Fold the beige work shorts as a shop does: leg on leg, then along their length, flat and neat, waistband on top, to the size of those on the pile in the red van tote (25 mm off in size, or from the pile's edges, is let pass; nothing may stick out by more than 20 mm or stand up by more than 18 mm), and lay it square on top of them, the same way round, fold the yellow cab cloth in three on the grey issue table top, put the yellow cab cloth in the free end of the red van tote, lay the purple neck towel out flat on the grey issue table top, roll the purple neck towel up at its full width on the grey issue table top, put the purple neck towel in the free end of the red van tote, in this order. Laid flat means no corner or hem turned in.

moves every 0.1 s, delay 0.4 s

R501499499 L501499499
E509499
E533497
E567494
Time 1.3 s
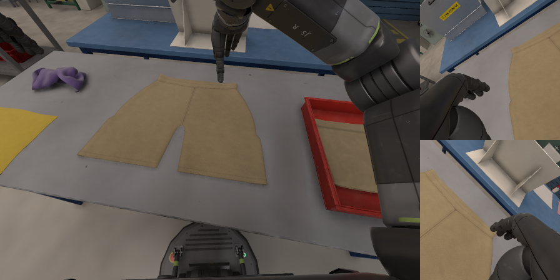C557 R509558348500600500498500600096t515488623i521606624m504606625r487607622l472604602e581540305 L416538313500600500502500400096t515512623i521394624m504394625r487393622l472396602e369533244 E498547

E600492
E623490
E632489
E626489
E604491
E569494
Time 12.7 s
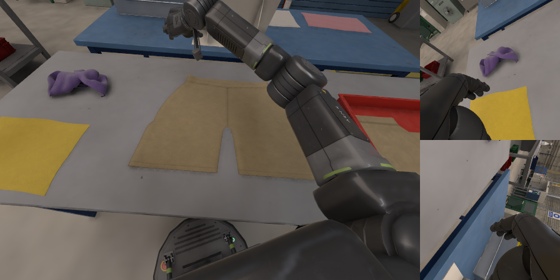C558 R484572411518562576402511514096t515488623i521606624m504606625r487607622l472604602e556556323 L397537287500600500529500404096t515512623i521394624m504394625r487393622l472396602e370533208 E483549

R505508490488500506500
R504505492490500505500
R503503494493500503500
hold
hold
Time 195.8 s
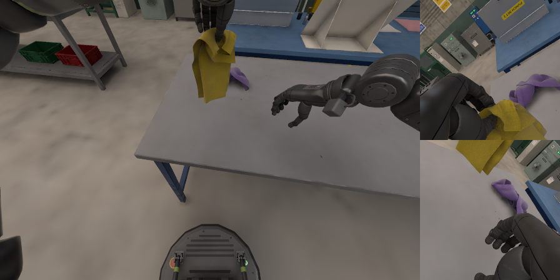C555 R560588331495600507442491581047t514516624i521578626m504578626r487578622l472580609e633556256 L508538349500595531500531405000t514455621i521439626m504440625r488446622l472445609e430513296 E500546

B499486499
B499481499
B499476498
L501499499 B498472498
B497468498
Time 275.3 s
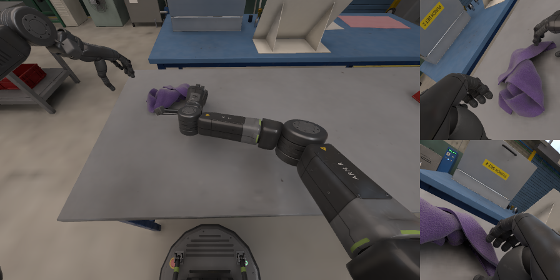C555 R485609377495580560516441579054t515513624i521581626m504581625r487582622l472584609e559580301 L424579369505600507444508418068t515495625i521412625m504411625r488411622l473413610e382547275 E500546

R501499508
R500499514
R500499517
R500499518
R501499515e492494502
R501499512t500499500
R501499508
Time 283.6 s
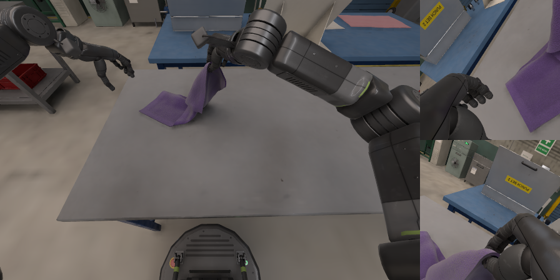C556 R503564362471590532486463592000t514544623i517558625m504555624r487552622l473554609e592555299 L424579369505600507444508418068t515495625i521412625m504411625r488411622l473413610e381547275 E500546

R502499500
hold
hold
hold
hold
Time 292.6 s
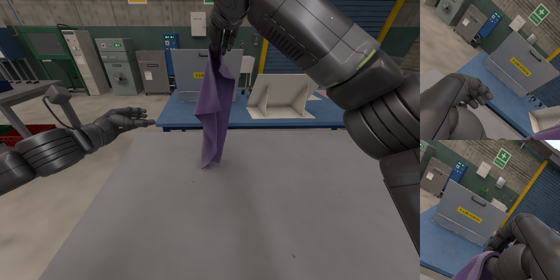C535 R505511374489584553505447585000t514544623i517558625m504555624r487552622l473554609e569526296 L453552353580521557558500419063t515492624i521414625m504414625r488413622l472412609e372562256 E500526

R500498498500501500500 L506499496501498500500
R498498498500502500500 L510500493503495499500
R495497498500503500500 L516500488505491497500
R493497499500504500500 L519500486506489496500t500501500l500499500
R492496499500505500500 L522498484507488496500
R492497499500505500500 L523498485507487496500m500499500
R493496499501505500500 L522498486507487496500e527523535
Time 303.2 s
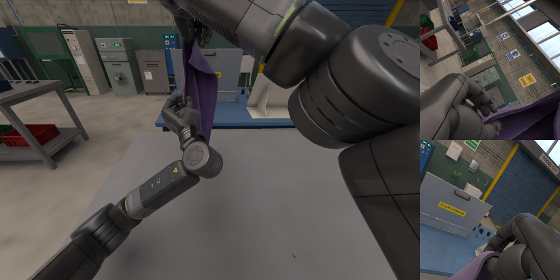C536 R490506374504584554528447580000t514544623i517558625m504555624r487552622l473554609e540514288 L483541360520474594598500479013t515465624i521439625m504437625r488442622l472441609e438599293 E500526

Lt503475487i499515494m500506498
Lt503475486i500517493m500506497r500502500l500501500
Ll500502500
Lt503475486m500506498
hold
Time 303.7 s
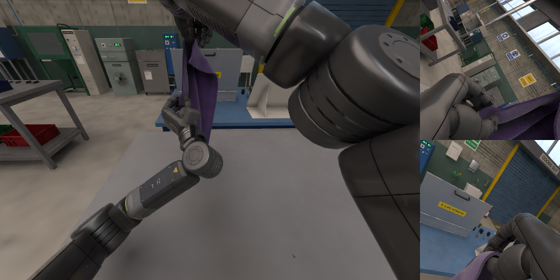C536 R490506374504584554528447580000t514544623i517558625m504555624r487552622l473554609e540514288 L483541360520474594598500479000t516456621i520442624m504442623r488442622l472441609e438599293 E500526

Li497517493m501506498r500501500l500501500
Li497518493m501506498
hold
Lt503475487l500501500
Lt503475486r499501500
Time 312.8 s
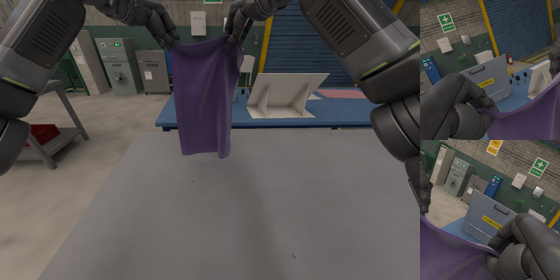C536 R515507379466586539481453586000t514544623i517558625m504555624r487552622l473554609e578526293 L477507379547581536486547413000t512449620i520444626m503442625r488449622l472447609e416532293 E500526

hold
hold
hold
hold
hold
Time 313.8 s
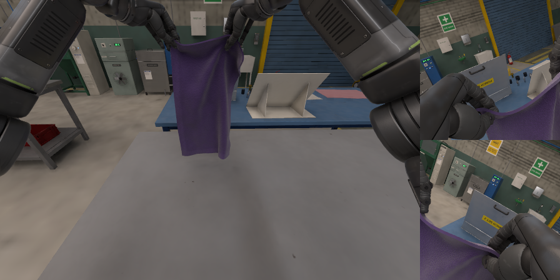C536 R515507379466586539481453586000t514544623i517558625m504555624r487552622l473554609e578526293 L477507379547581536486547413000t512449620i520444626m503442625r488449622l472447609e416532293 E500526

hold
hold
hold
hold
hold
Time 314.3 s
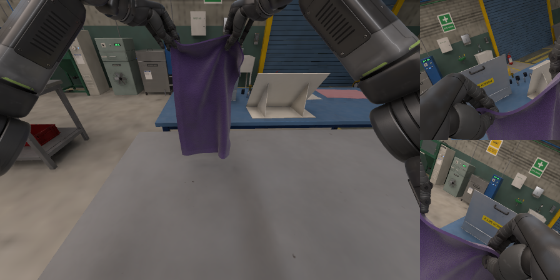C536 R515507379466586539481453586000t514544623i517558625m504555624r487552622l473554609e578526293 L477507379547581536486547413000t512449620i520444626m503442625r488449622l472447609e416532293 E500526

R502499504502500500500 L501499504501500500500
R504499511503500500500 L503499511502500500500
R506500519504501500500 L505500519504500499500
R507501524505501500500 L506500524505500499500
R506502526506501500500 L505501526506500499500
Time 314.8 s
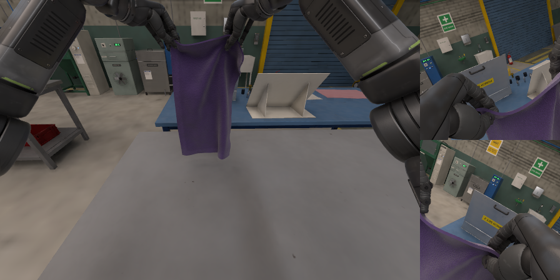C536 R515507380466586539481453586000t514544623i517558625m504555624r487552622l473554609e578526294 L477507380547580536486548413000t512449620i520444626m503442625r488449622l472447609e416532293 E500526

R505502525506502500500 L505501525506500500500
R504501523507502501500 L503502523506500499500
R503501521507502501500 L502502521506500499500
R502503521506501501500 L501504521506499499500
R500505522506501501500 L501504522506500499500
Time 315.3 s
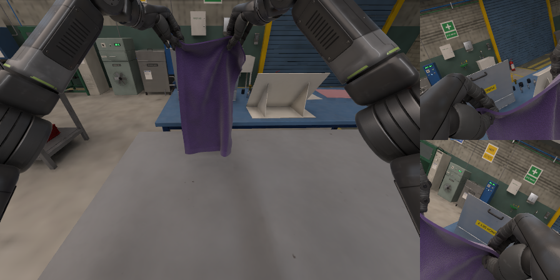C536 R518508392467582546482446582000t514544623i517559625m504555624r487552622l473554609e573527295 L479508391548577542486554417000t512449620i520444626m503442625r488449622l472447609e424533296 E500526

R500506521506500501500 L500505521506500499500
R500506520506500501500l500499500 L500506520506500499500
R500507515505500501500 L500508515506500500500
R500508509505501501500 L500509509505500500500
R500510503 L499509503
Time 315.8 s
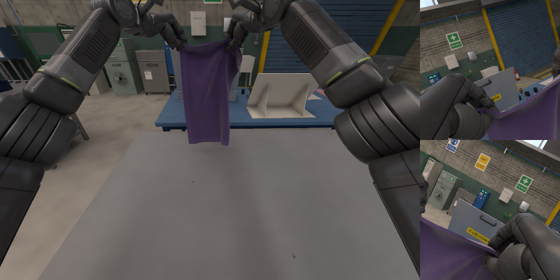C536 R518510403467577555484438577000t514544623i517559625m503555624r487552622l473554609e566530297 L479510403550572549487562422000t512449620i520444626m503442625r488449622l472447609e433533298 E500526

R501510500 L500510499502499499500
R500511498e508508501 L500511498
R501512497e511509500 L500512497
R500512494e514508501 L500511494
R501512490 L500513490e481513500
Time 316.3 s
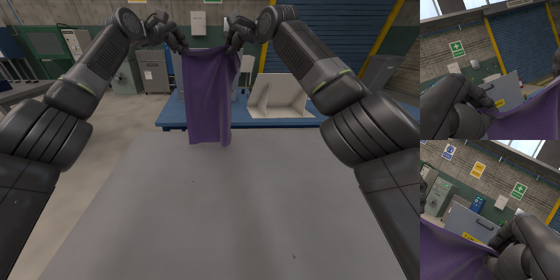C536 R518515409466573560485433573000t514544623i517559625m503555624r487552622l473554609e565533298 L479515408550568553488567426000t512449620i520444626m503442625r488449622l472447609e435537299 E500526

R500512484500499500500 L501512484
R501511478 L500511478
R501513475 L501513475500501500500
R501513475 L500513475
R500514475499500500500 L501514475499501500500
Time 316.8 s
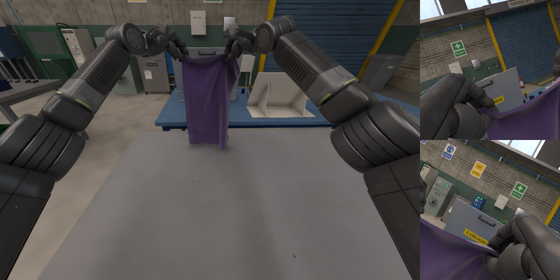C536 R518521406466573560485433573000t514544623i517559625m503555624r487552622l473554609e574537298 L479521405550568554489567427000t512449620i520444626m503442625r488449622l472447609e426543299 E500526

R500515475 L501515475
R500516474498500500500 L501516474498500501500
R501516473 L501517473
R501517473498500499500 L501517473e480510490
R501517473498500499500 L500518473498501500500
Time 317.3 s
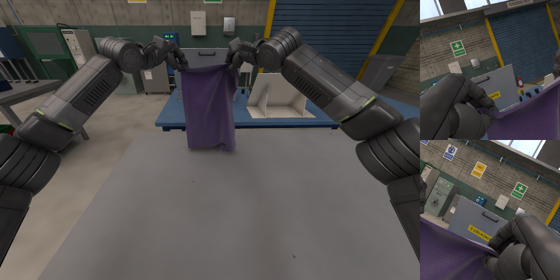C536 R518528395466573560485433573000t514544623i517559625m503555624r487552622l473554609e587544296 L479528394550568554488567426000t512449620i520444626m503442625r488449622l472447609e413551295 E500526

R500517474 L500517474498501500500
R500517475498499500500 L500517474498501500500
R500518475498499500500 L501516475498500501500
R501517475498500500500 L501517475498500501500
R501517475498500499500 L501517475498500500500
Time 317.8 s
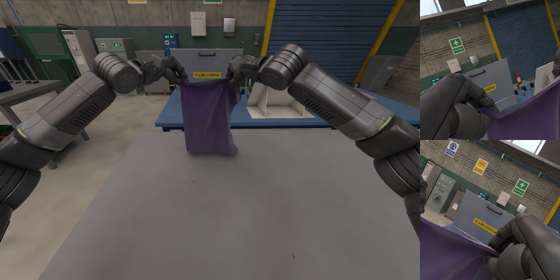C535 R519537383467575558485435575000t514544623i517559625m503555624r487552622l473554609e596550293 L479537382549570552488564424000t512449620i520444626m503442625r488449622l472447609e403557291 E500526

R501517475497500499500e512505493 L501518475498501500500
R500517475e513505492 L500517475498501500500
R500518476498500500500 L501518476498500501500
R500518476498500500500 L501518476498500501500
R501518477497500499500 L501518476498500501500
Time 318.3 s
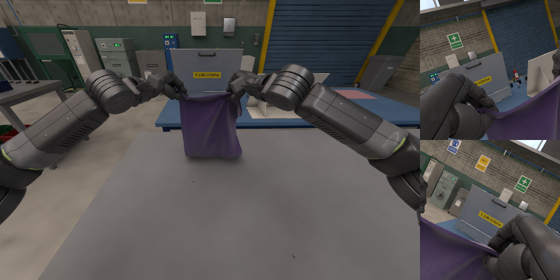C536 R519546371467577555484438577000t514544623i517559625m503555624r487552622l473554609e603554290 L480546371549571550488562423000t512449620i520444626m503442625r488449622l472447609e396563286 E500526

R501514480 L500514480498501500500
R500510485 L500510485
R500505491 L500505492499500500500
Le498497499
hold
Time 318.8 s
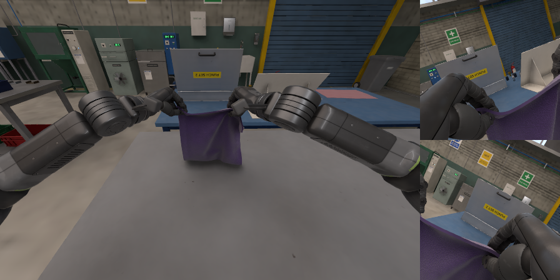C536 R519555360468579553484441579000t514544623i517559625m503555624r487552622l473554609e608558286 L480554360549573547487560421000t512449620i520444626m503442625r488449622l472447609e391567281 E500526

hold
L501499498
hold
hold
L500499499 E500505
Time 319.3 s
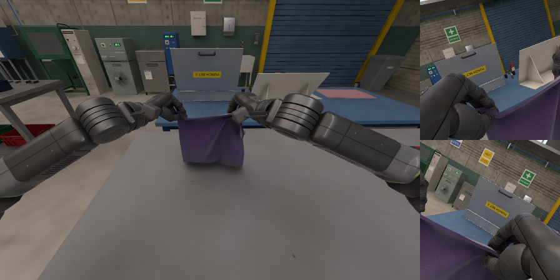C536 R519556358468579552484441579000t514544623i517559625m503555624r487552622l473554609e608558286 L480556358549574547487559420000t512449620i520444626m503442625r488449622l472447609e390567280 E500526

E500525
E500553
E500574
E500573
E500551
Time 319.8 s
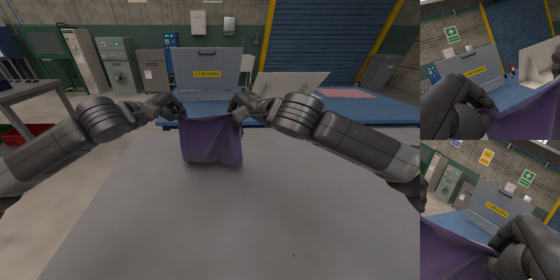C537 R519555358468579552484441579000t514544623i517559625m503555624r487552622l473554609e608558286 L480555358549574547487559420000t512449620i520444626m503442625r488449622l472447609e390566281 E500527

hold
hold
hold
hold
hold
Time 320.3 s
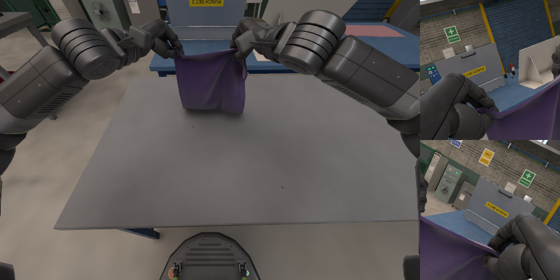C555 R519549361468579552484441579000t514544623i517559625m503555624r487552622l473554609e609551289 L480549361549574547487559420000t512449620i520444626m503442625r488449622l472447609e390560284 E500545

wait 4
R500499500 L500499500
R500499502 L500499502 B498500500
R500499504 L500499504 B495500500
R500499505 L500498506 B493499500
R499498507 L500497507 B491499501
R499498510 L500498510 B490498501
R499499513 L499500513 B488498501
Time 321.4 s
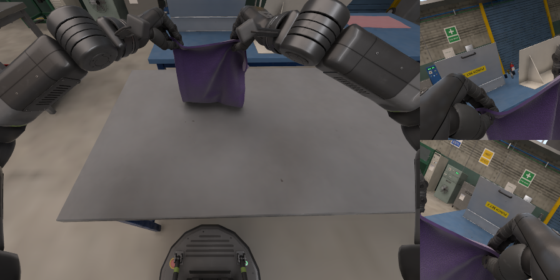C555 R519549362468579552484441579000t514544623i517559625m503555624r487552622l473554609e608551288 L480549362549574546487559420000t512449620i520444626m503442625r488449622l472447609e390560284 E500546

R500499514 L499499514500501500500 B487498501
R500499515e494497504 L499499515 B485498501
R499498515 L499498516 B485498501
R499498516 L499498517 B484498500
R499498517 L499498517 B484498500
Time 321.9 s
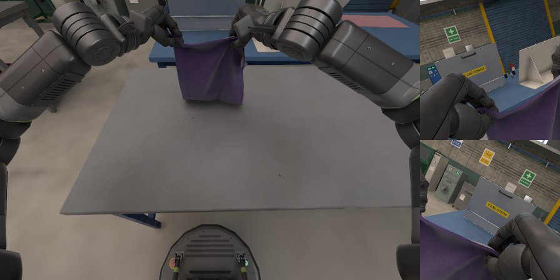C555 R519548367468579552484441579000t514544623i517559625m503555624r487552622l473554609e606551290 L480549367549574546487559420000t512449620i520444626m503442625r488449622l472447609e392559285 E500546

R499499518 L498499518 B483498501
R499498517500501500500 L499498516 B484498502
R499499516 L499499516 B485498501
R499499515 L499499515 B486498500
R500499514 L500499515 B487498500
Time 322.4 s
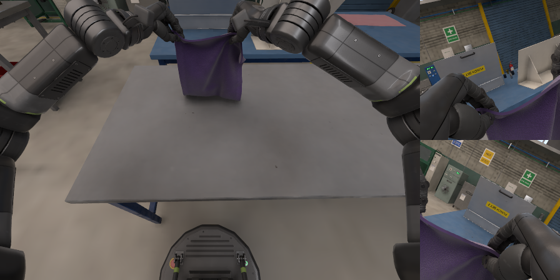C555 R518549376468579552484441579000t514544623i517559625m503555624r487552622l473554609e602550292 L479549376549574546486558420000t512449620i520444626m503442625r488449622l472447609e396559288 E500546

R499499512 L500499513 B488498501
R499498510 L499498511 B489499501
R499498509 L499499509 B491499501
R499498507 L499498506 B493499500
R500498505 L499499505 B495499500
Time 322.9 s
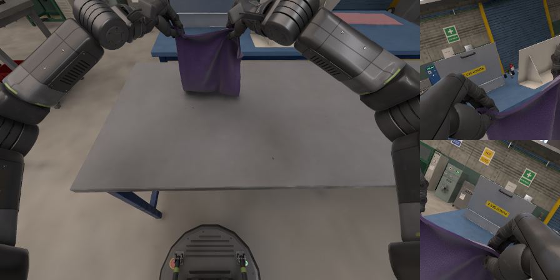C555 R518549384469579552484442580000t514544623i517559625m503555624r487552622l473554609e598550295 L479549384549574546486559420000t512449620i520444626m503442625r488449622l472447609e399558291 E500546

hold
hold
hold
hold
hold
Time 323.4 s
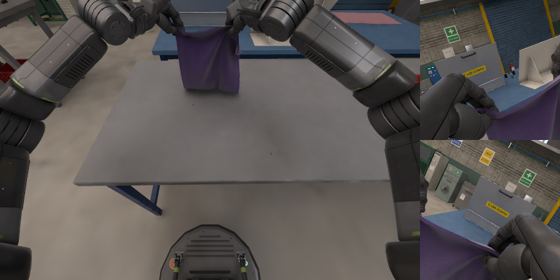C555 R518549388469579552484441580000t514544623i517559625m503555624r487552622l473554609e596550297 L478549388549574546487559420000t512449620i520444626m503442625r488449622l472447609e401558293 E500546

R501501494 L500502494
R500506489 L500506489499500500500
R500512482499500500500 L500512482
R500515478498500500500 L500514478499500500500
R500517476 L500517475498500501500
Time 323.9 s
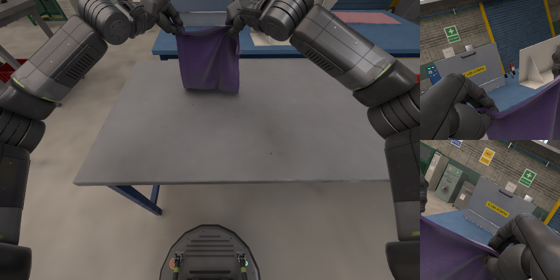C555 R517549388469579552484441579000t514544623i517559625m503555624r487552622l473554609e596550297 L478549388549574546487559420000t512449620i520444626m503442625r488449622l472447609e401558293 E500546

R500517476498500500500 L500517475
R500518476498500499500 L500518475498501501500
R500518476 L500519476
R500519476498500500500e510508493 L500518476498501500500
R500519476498500500500 L501519476
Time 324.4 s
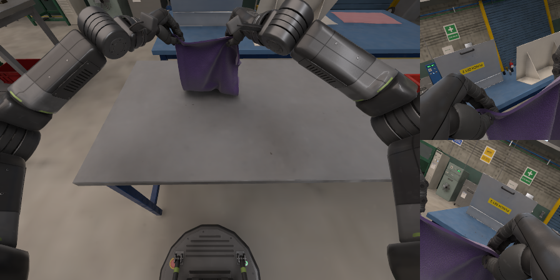C555 R517555379469580551484443580000t514544623i517559625m503555624r487552622l473554609e601555294 L478555379549575545487557419000t512449620i520444626m503442625r488449622l472447609e395563288 E500546

R500519477498500499500 L500519476498500500500
R500519477 L501519477e491507488
R500520477498501498500 L500520477498500501500
R500520476 L501521477
R500521477498502498500 L500521477498500501500
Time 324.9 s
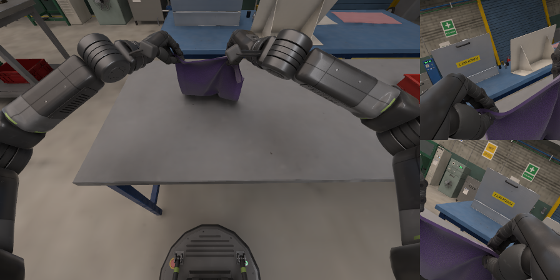C555 R517565368469582549484445582000t514544623i517559625m503555624r487552622l473554609e606559290 L478565368549576542486555418000t512449620i520444626m503442625r488449622l472447609e390569282 E500546

R500521478 L501520478
R500521478498501498500 L501520478498500500500
R500520478498501498500 L501522478
R500520479498502498500e502508497 L500521479498501501500
R500520480499502498500e502508497 L500521481498501501500
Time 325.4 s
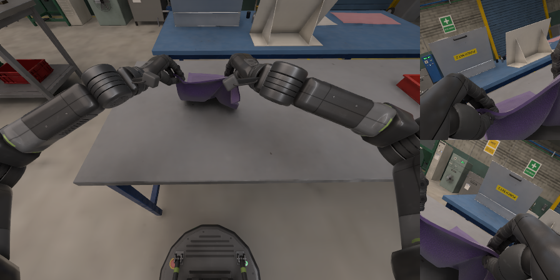C555 R517575357472584547485448584000t514544623i517559625m503555624r487552622l473554609e608565288 L478575357548578541486553416000t512449620i520444626m503442625r488449622l472447609e386573276 E500546

R500520482499502497500 L500520482498500501500
R500519483498503497500 L501520482497500500500
R499520483498503497500 L500519483
R499519483498503496500 L501519484498500501500
R499519484498503496500 L501519484498500501500
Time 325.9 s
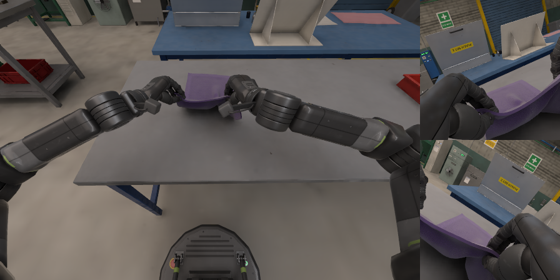C555 R517586348476586546485450585000t514544623i517559625m503555624r487552622l473554609e609570286 L478586348548579538485550415000t512449620i520444626m503442625r488449622l472447609e383578271 E500546

R499518485498503496500 L501518485497500501500
R500516488499503497500 L500515488
R500511492r500499500 L500511492e498500496
R500505495500501499500 L500506495e498499498
Re500498501
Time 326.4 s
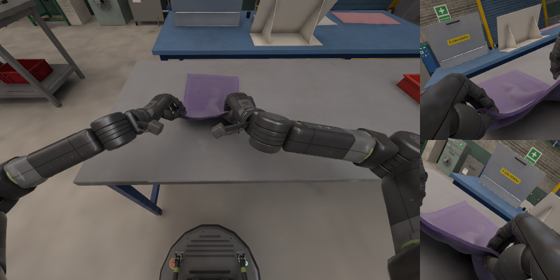C555 R517595340484588544487454588000t514544623i517558625m503555624r487552622l473554609e606575286 L478596340547581535485547413000t512449620i520444626m503442625r488449622l472447609e382582266 E500546

L501499499
R501499499
hold
hold
hold
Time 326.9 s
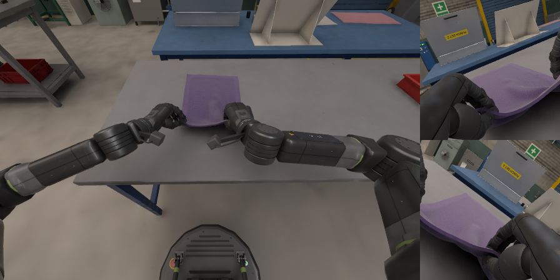C555 R517600337487589544487454588000t514544623i517558625m503555624r487552622l473554609e605576287 L478600337547581534485546412000t512449620i520444626m503442625r488449622l472447609e381582264 E500546

hold
R500501499 L500501498499500501500
R500504498499500500500 L501504497
R500508497498500500500 L501508496499500503500
R501510496498500500500 L501510496499500504500
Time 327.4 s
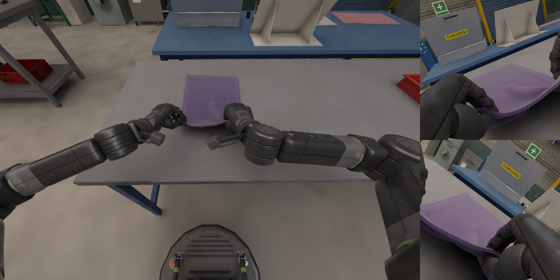C555 R517600337487589544488454588000t514544623i517558625m503555624r487552622l473554609e606576287 L478600337547581534485546412000t512449620i520444626m503442625r488449622l472447609e381583264 E500546

R501512495498500500500 L501511496499500504500
R501512495 L501511496499500504500
R500512496498500500500 L501512495499499504500
R500511496 L501511495499499504500
R500509497498500500500 L501510496499500503500
